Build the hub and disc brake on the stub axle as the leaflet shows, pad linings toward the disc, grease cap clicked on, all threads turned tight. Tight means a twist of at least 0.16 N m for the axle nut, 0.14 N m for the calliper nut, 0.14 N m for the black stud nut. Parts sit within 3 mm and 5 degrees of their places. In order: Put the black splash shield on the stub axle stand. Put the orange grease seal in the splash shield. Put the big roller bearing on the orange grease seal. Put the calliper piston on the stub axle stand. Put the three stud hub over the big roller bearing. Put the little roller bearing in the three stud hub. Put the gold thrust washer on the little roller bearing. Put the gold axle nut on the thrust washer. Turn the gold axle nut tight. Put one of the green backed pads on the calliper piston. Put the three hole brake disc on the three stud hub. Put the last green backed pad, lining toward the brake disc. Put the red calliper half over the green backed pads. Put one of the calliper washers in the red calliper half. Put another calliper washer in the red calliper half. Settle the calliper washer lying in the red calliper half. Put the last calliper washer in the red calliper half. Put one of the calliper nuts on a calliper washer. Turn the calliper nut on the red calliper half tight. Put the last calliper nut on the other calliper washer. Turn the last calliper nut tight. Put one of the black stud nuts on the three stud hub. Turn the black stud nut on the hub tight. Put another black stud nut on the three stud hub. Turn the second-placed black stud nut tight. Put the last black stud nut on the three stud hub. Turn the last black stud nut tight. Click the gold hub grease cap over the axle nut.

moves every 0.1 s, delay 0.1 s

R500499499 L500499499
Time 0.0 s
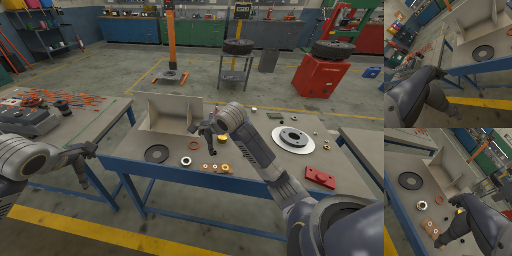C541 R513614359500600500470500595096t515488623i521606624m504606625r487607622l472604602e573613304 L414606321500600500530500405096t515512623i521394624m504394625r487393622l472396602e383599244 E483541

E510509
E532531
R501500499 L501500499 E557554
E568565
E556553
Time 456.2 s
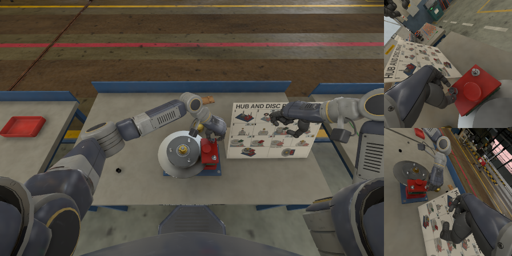C557 R575611320500600500428500570016t517525607i517569608m506543574r490540566l479539560e604610247 L524653335500600500401500516011t516473625i515436626m507457574r490460566l479461560e432601303 E500557

L487499474e480506490
L496500470
L508500482
L514500504i500502499
L512500524
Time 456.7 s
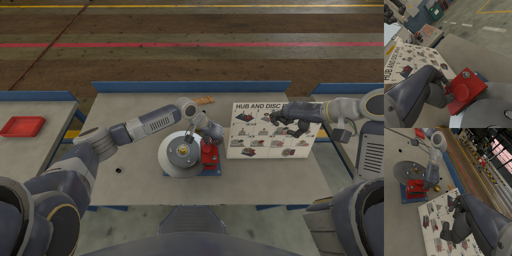C557 R576610320500600500428500570016t517525607i517569608m506543574r490540566l479539560e604610248 L522653328500600500401500516009t515471624i515436626m507457574r490460566l479461560e428603301 E500557

L501499527
L489499516i500499500
L484499494
L486499474e481507489
L498499471
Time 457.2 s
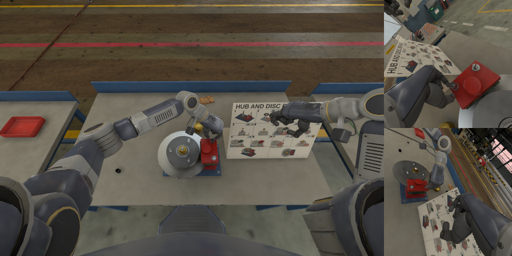C557 R575611320500600500428500570016t517525607i517569608m506543574r490540566l479539560e603610247 L521653335500600500401500516009t515471624i515436625m507457574r490460566l479461560e429601301 E500557

L509500480i501506499
L514499503i500503500
L511500524i500501500
L500500527
L489499517
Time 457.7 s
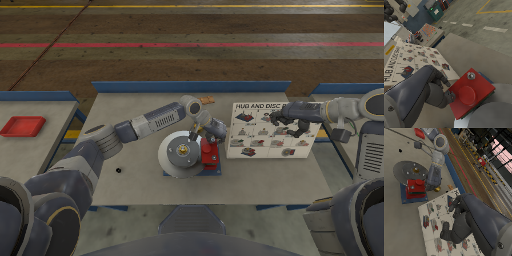C557 R575611320500600500428500570016t517525607i517569608m506543574r490540566l479539560e604610248 L524653332500600500401500516012t519473625i515436625m507457574r490460566l479461560e432601303 E500557

L485499495
L487499474e481506490
L497499470
L509500480
L511500504
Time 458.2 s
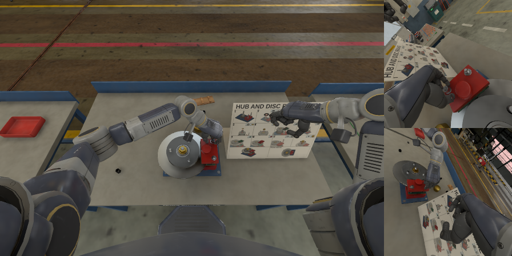C557 R575611320500600500428500570016t517525607i517569608m506543574r490540566l479539560e604610247 L520653328500600500401500516010t515471624i515434626m507457574r490460566l479461560e426603300 E500557

L504500526
L499499528
hold
L498499501
L498499498
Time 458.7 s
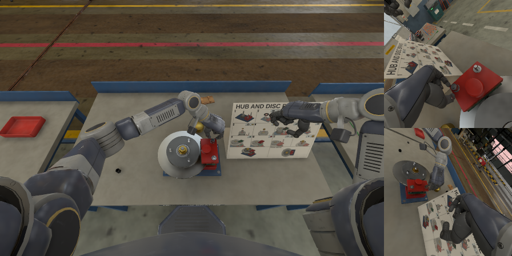C557 R575611320500600500428500570016t517525607i517569608m506543574r490540566l479539560e604610247 L523653336500600500401500516009t515471624i515436625m507457574r490460566l479461560e432600303 E500557

hold
L496499500
L492499503
L490499493
L491499475e484505491
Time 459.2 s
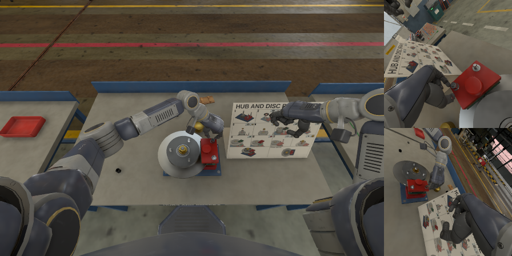C557 R575611320500600500428500570016t517525607i517569608m506543574r490540566l479539560e604610247 L521653337500600500401500516009t515471624i515436625m507457574r490460566l479461560e431601303 E500557

L499499472
L509500480
L513499503i500504500
L511500524i500501500
L500500527
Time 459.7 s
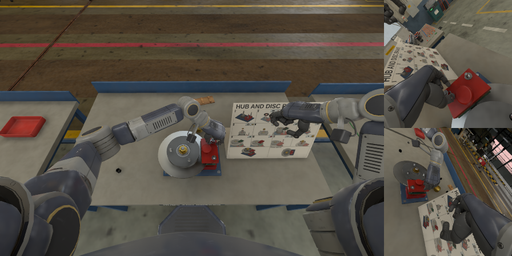C557 R576611320500600500428500570016t517525607i517569608m506543574r490540566l479539560e604610248 L523653330500600500401500516009t515471624i515436625m507457574r490460566l479461560e430602302 E500557

L489500516
L484499495
L487499474e481507490
L498499470
L510500478
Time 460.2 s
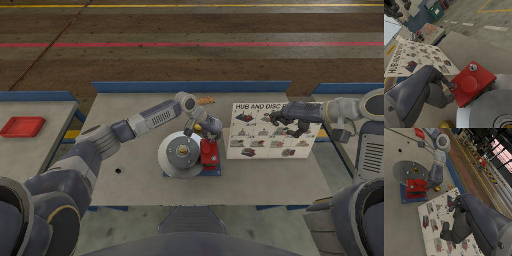C557 R575611320500600500428500570016t517525607i517569608m506543574r490540566l479539560e604610247 L520653333501600501401501515012t515471624i514430626m507457574r490460566l479461560e427602300 E500557

L514499503i500504499
L511500525i500501500
L500500527
L489499516
L484499494
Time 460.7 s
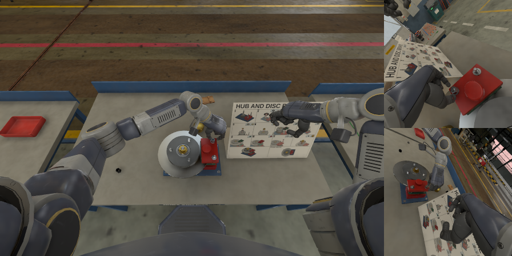C557 R575611320500600500428500570016t517525607i517569608m506543574r490540566l479539560e604610248 L524653336500600500401500516010t516472625i515436625m507457574r490460566l479461560e433600304 E500557

L487499474e481506490
L498499471
L509500480
L513499503
L511500524
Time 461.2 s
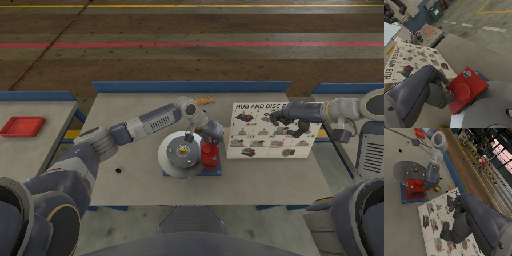C557 R575610320500600500428500570016t517525607i517569608m506543574r490540566l479539560e604610247 L522653328500600500401500516010t515471624i515435626m507457574r490460566l479461560e428603301 E500557

L501500527
L489500516
L484499494
L487499474e481507489
L498499471e489505493
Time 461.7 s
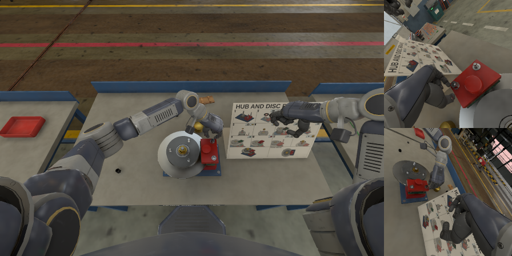C557 R575611320500600500428500570016t517525607i517569608m506543574r490540566l479539560e603610247 L521653336500600500401500516009t515471624i515436626m507457574r490460566l479461560e429601301 E500557

L509500480
L513499503
L511500524
L501500527
L489499517
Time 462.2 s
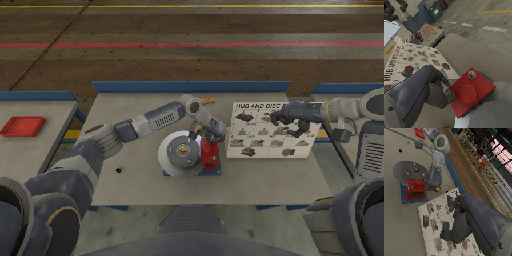C557 R576610320500600500428500570016t517525607i517569608m506543574r490540566l479539560e604610248 L524653333500600500401500516012t518474625i515436626m507457574r490460566l479461560e432601303 E500557

L484499494
L487499473e481507489
L498499471
L510500479
L513499503
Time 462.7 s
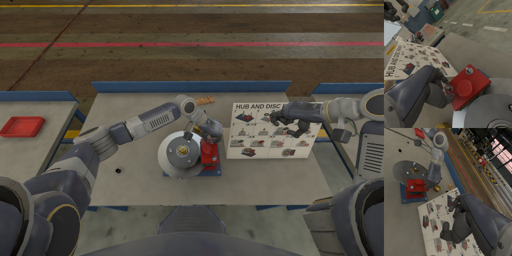C557 R575611320500600500428500570016t517525607i517569608m506543574r490540566l479539560e604610247 L520653329500600500401500516011t515471624i515433626m507457574r490460566l479461560e427603300 E500557

L511500524
L500500527
L489499516
L484499494
L487499473e481507490
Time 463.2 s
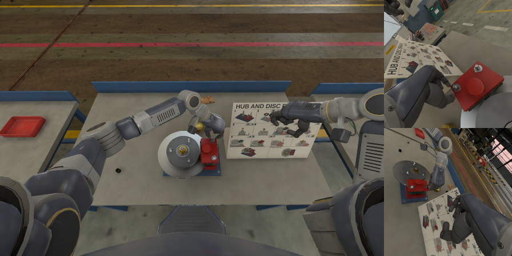C557 R575611320500600500428500570016t517525607i517569608m506543574r490540566l479539560e603610247 L522653337500600500401500516010t515471624i515436626m507457574r490460566l479461560e431601303 E500557

L498499471
L509500481
L514499504
L511500524
L500500527
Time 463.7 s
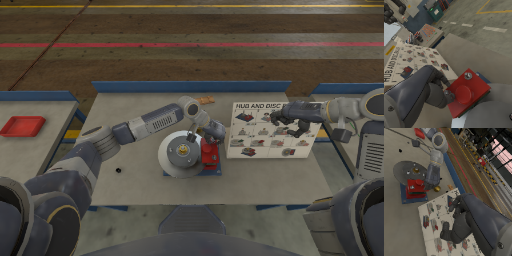C557 R576610320500600500428500570016t517525607i517569608m506543574r490540566l479539560e604610248 L523653330500600500401500516009t515471624i515436626m507457574r490460566l479461560e430602302 E500557

L489499516
L484499494
L487499473e481506489
L498499470
L509500480
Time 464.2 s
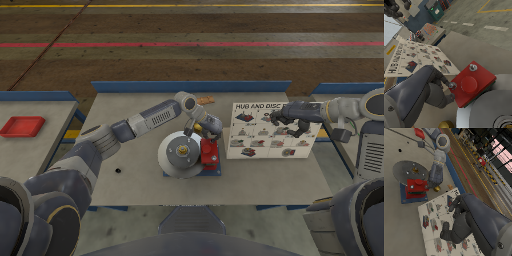C557 R575611320500600500428500570016t517525607i517569608m506543574r490540566l479539560e604610247 L520653332501600500401501516012t515471624i514430627m507457574r490460566l479461560e427602300 E500557

L511499504
L504500526
L499500527
L498499513
hold
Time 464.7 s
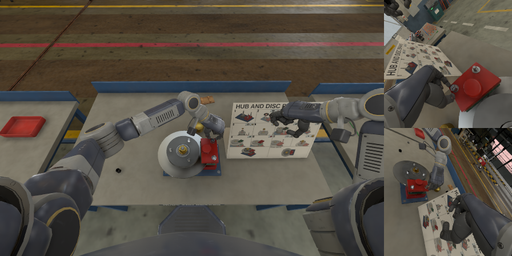C557 R575611320500600500428500570016t517525607i517569608m506543574r490540566l479539560e604610247 L523653336500600500401500516009t515471624i515436626m507457574r490460566l479461560e432601303 E500557

hold
L499499498
hold
hold
L500500500
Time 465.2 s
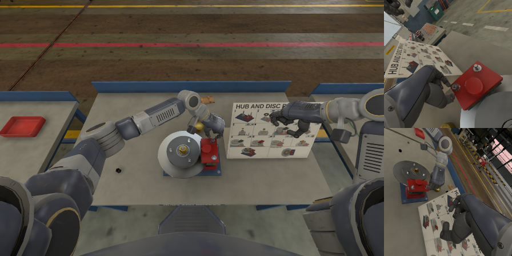C557 R575611320500600500428500570016t517525607i517569608m506543574r490540566l479539560e604610247 L523653337500600500401500516009t515471624i515436626m507457574r490460566l479461560e432601303 E500557

hold
L499499499
hold
hold
Lt500503500i500497500
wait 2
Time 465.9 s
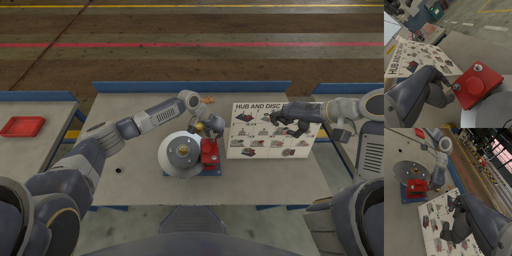C557 R575611320500600500428500570016t517525607i517569608m506543574r490540566l479539560e604610247 L523653337500600500401500516010t515471624i515435626m507457574r490460566l479461560e432601303 E500557

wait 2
L499499499
L499499498500499500500
L498500496500493500500
L498501494500486500500
L498500491500478500500e485507491
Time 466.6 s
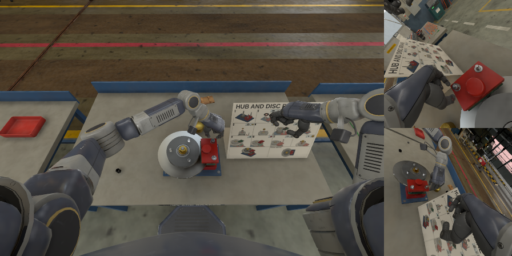C557 R575611320500600500428500570016t517525607i517569608m506543574r490540566l479539560e604610247 L523653337500600500401500514014t515474624i515433626m507457574r490460566l479461560e431601302 E500557

L498499489500473500500
L498499490500477500500
L499499493500483500500
L499501496500491500500
hold
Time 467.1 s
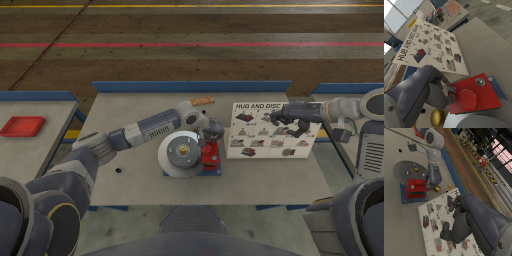C557 R576610320500600500428500570016t517525607i517569608m506543574r490540566l479539560e604610248 L522653333500600500404500473014t515474624i515433626m507457574r490460566l479461560e426606297 E500557

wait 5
L499499498
hold
hold
Lt500498500i500501500
Lt500494500i500505500
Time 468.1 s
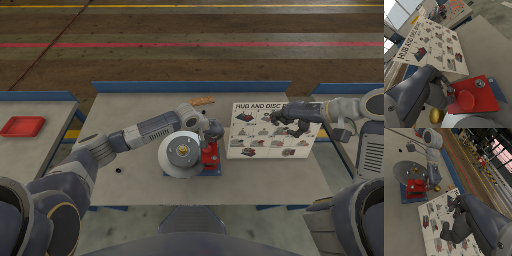C557 R575610320500600500428500570016t517525607i517569608m506543574r490540566l479539560e604610247 L522653332500600500404500471014t515474624i515433626m507457574r490460566l479461560e425606296 E500557

Li500506500
Lt500495500i500506500
Lt500496500i501507500
Lt500500499i500502500
Lt502481493i504521492m500500498r500500498l500500498
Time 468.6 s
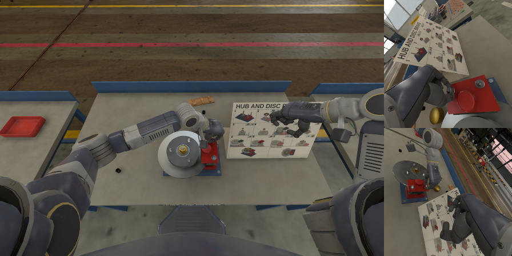C557 R575610320500600500428500570016t517525607i517569608m506543574r490540566l479539560e604610247 L522653332500600500404500471005t515468625i515439627m507457574r490460566l479461560e425606296 E500557

Lt505464482i508537479m500500497r500500497
Lt507455472i510545468m500500497l501500497
Li509544469m500500497r500500497
Lt507455473m500500497r500500497l501499497
Li510545469m500500497
Lt506458475m500500497r500500497l500500498
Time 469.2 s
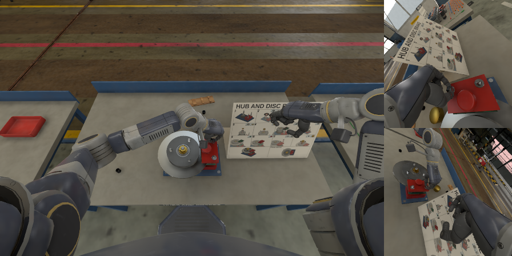C557 R575610320500600500428500570016t517525607i517569608m506543574r490540566l479539560e604610247 L522653332500600500404500471001t515464623i516439625m507456569r490460561l479460555e425606296 E500557

Lt506458474m500500497l500500498
L500500499500507500500m500500497r500499497l500500498
L500500499500517500500
L500500499500523500500i511546469m500500497r500499498l500499498
L500500499500525500500
L500500498500526500500
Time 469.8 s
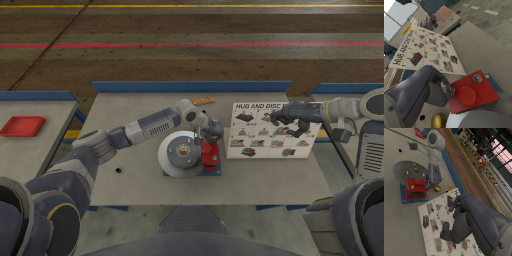C557 R576610320500600500428500570016t517525607i517569608m506543574r490540566l479539560e604610247 L522653332500600500400500491001t518464623i515439625m507456565r490459557l478460552e426604299 E500557

L500500497500526500500t501459475i511547468m500499499r500498499l500499499e514488513
L500499496500526500500
L500499495500527500500
L500499495500520500500
L500499495499510501500t496461476i511548467
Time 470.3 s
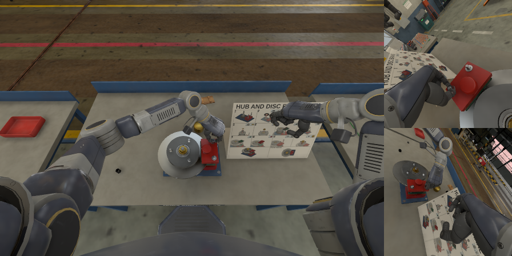C557 R575611320500600500428500570016t517525607i517569608m506543574r490540566l479539560e604610247 L522653332501600501407501537000t523462623i515438625m507455563r490457556l478458551e433599304 E500557

hold
Lt494461476
hold
Lt493461476
L499499498500500500500
hold
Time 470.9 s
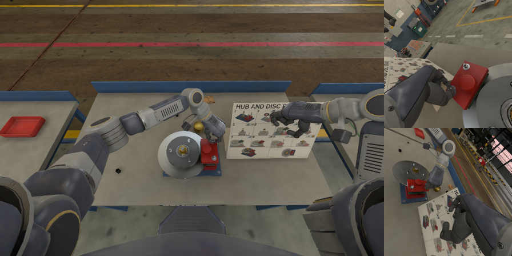C557 R575611319500600500428500570016t517525607i517569608m506543574r490540566l479539560e604610246 L522653332501600500411500545000t524462623i515439625m507455563r490457556l478458551e436598305 E500557

Lt491461476i510548466
hold
hold
L499499499500500500500
Lt490461476
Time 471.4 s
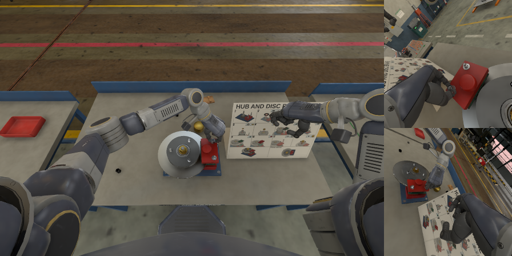C557 R575611320500600500428500570016t517525607i517569608m506543574r490540566l479539560e604610247 L522654333501600500410501544000t524462623i515438625m507455563r490457556l478458551e436598306 E500557

hold
Li510549465
L499499499500500500500
hold
hold
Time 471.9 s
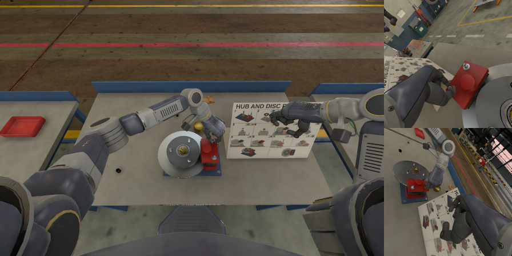C557 R575611320500600500428500570016t517525607i517569608m506543574r490540566l479539560e604610247 L522654333501600500410501544000t523462623i515438625m507455563r490457556l478458551e435598306 E500557

hold
Lt494469484i508541477
L500499497500501501500t496489496i503516495
L500499495500502501500t500501500i500499500
L499499495t500501500i500497500
Lt500502499i500496500
Lt500502499i500496500
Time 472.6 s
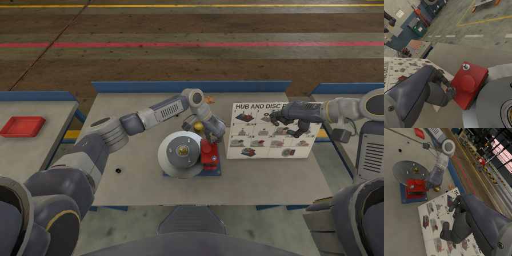C557 R575611320500600500428500570016t517525607i517569608m506543574r490540566l479539560e604610247 L522653332501600500410500545004t523465624i515437625m507455563r490457556l478458551e435598305 E500557

Lt496508500i500496500m500501505r500500503l501502504
L499500499t494507501i500499500m500501506r500501504l500501503
Lt494505501m500500506r500502507l501502506
Lt496502501m500500503r500501504l500501503
Lm499500502r499499503l500500503
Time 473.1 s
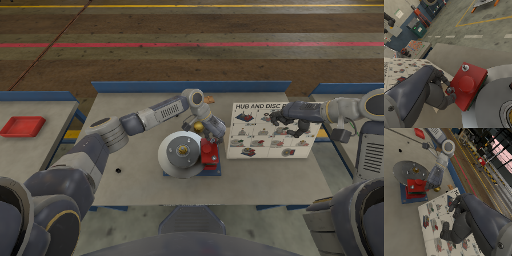C557 R575611320500600500428500570016t517525607i517569608m506543574r490540566l479539560e604610247 L522653332500600500411500545013t518473624i515432625m507456568r490459560l478460555e436598306 E500557

Lm499500502r500500502l500500502
L499498499t499500500m500500502r500500502l501501502
L499492499m500500502l501500501
L499485499m500500502r500501501l501500501
L499482499m500500502r500501501l500500501
L499482499m500500502
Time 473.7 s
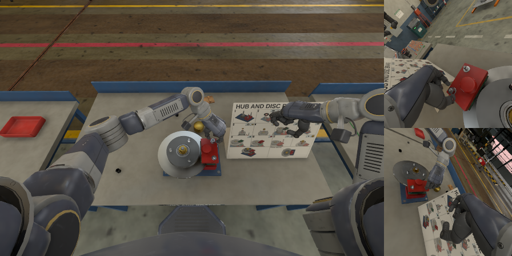C557 R575611320500600500428500570016t517525607i517569608m506543574r490540566l479539560e604610247 L522650332500600500411500545014t515474624i515433625m506456572r490459565l479461559e435597306 E500557

L499488499m500500502r500500501
hold
hold
hold
L495492498500498500500t500501500i500499500
L488486498500494500500
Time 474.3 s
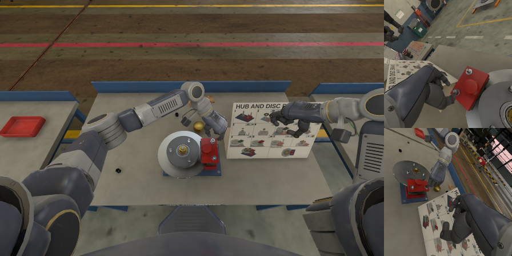C557 R575611320500600500428500570016t517525607i517569608m506543574r490540566l479539560e604610247 L522646332500600500411500545014t515474624i515433625m506457574r490459566l479461560e435595307 E500557

L472489498500491500500e471500493
L456497498500490500500t500501500
L444505497500490500500
L439510497500489500500e455514466
L438514497499488500500e458513461
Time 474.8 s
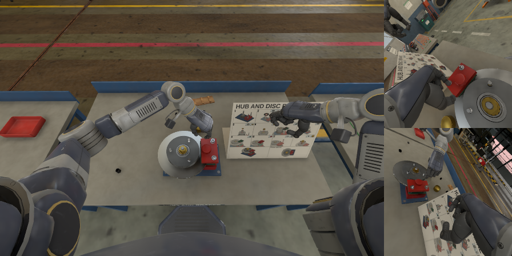C557 R575611320500600500428500570016t517525607i517569608m506543574r490540566l479539560e604610247 L505643331500600501405500531016t515475624i515432625m506457574r490459566l479461560e417598299 E500557

L438515497499487500500e463513456
L439515497500485501500e468512453
L438515497500484501500e473510453
L438515497500484500500e479509453
L438515497500484500500e484507455
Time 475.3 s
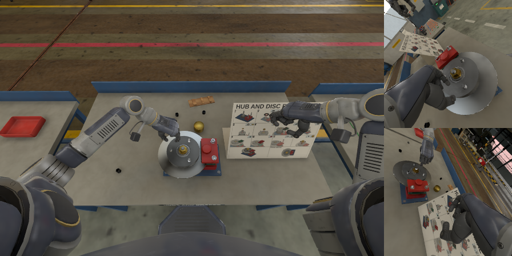C557 R576611320500600500428500570016t517525607i517569608m506543574r490540566l479539560e604610247 L472651330501600500400501504016t515475624i515432625m506457574r490459566l479461560e398606274 E500557

L438515497499484501500
L438515498499484501500
L439515498500484500500
L439515498500483500500e496500470
L438514497500483501500
